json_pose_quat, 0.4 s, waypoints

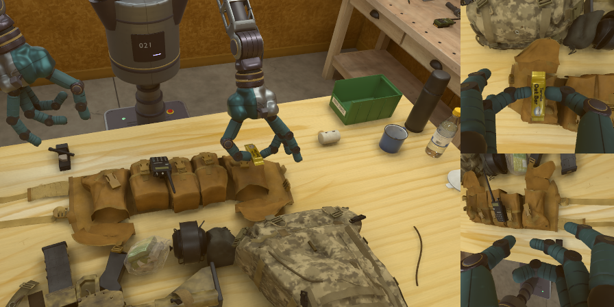R 817 -362 250, 28 31 -91, 0 -95 -33, 36, tips 0 -70 232, 37 78 235, 0 -6 220, -37 -34 165. L 1015 192 150, 45 3 -89, -5 -100 -5, 27, tips 0 31 207, 37 -124 232, 0 -24 211, -37 -124 232. Camera 1791 -218 1036, -65 27 -71, 31 95 7
{"right": {"position": [0.817, -0.362, 0.250], "rotation": [0.163, -0.976, 0.024, -0.141], "gripper": 0.036, "thumb": [0.000, -0.070, 0.232], "index": [0.037, 0.078, 0.235], "middle": [0.000, -0.006, 0.220], "ring": [-0.037, -0.034, 0.165]}, "left": {"position": [1.015, 0.192, 0.150], "rotation": [0.020, -0.973, 0.030, -0.229], "gripper": 0.027, "thumb": [0.000, 0.031, 0.207], "index": [0.037, -0.124, 0.232], "middle": [0.000, -0.024, 0.211], "ring": [-0.037, -0.124, 0.232]}}

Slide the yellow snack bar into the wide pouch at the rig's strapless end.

{"right": {"position": [0.817, -0.361, 0.250], "rotation": [0.164, -0.976, 0.024, -0.139], "thumb": [0.000, -0.071, 0.232], "index": [0.037, 0.077, 0.234], "ring": [-0.037, -0.035, 0.164]}, "left": {"position": [1.105, 0.178, 0.129], "rotation": [0.024, -0.952, 0.019, -0.303], "gripper": 0.012, "thumb": [0.000, 0.024, 0.204], "index": [0.037, -0.124, 0.233], "middle": [0.000, -0.014, 0.207]}}
